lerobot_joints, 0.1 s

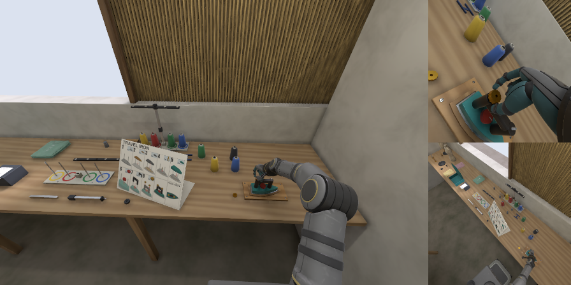R joints 27 50 22 83 7 17 -38, 629 -52 901, 2 0 -100, 97 26 2, 14, tips 3 21 104, 22 58 105, 5 38 58. Torso joints 584. Base. Camera 27 162 1575, 80 3 -59, 4 -100 0
{"j1.pos": 26.7, "j2.pos": 49.6, "j3.pos": 22.1, "j4.pos": 82.5, "j5.pos": 7.2, "j6.pos": 16.6, "j7.pos": -38.4, "grip.pos": 18, "thumb_x.pos": 3.0, "thumb_y.pos": 20.8, "thumb_z.pos": 104.5, "index_x.pos": 22.5, "index_y.pos": 57.6, "index_z.pos": 105.2, "middle_x.pos": 5.4, "middle_y.pos": 37.7, "middle_z.pos": 58.3, "t1.pos": 584.2, "forward.pos": 0.0, "left.pos": 0.0, "turn_left.pos": 0.0}

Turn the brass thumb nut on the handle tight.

{"j1.pos": 26.6, "j2.pos": 49.8, "j3.pos": 22.1, "j4.pos": 82.5, "j5.pos": 7.2, "j6.pos": 16.5, "j7.pos": -38.4, "grip.pos": 2, "thumb_x.pos": 0.0, "thumb_y.pos": 30.8, "thumb_z.pos": 104.5, "index_x.pos": 25.5, "index_y.pos": 48.6, "index_z.pos": 104.2, "middle_x.pos": 5.4, "middle_y.pos": 37.7, "middle_z.pos": 57.5, "t1.pos": 584.2, "forward.pos": 0.0, "left.pos": -0.3, "turn_left.pos": 0.0}
